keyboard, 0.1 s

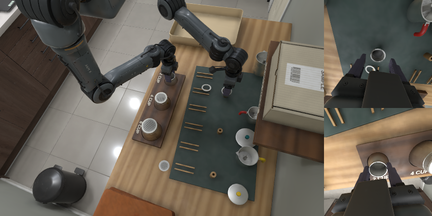R -70 903 644, 0 100 0, -34 0 -94, 51. L 215 871 529, 0 100 0, -34 0 -94, 69. Base. Camera 970, -12 89 44, 99 13 0

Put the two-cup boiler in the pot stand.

R> z12
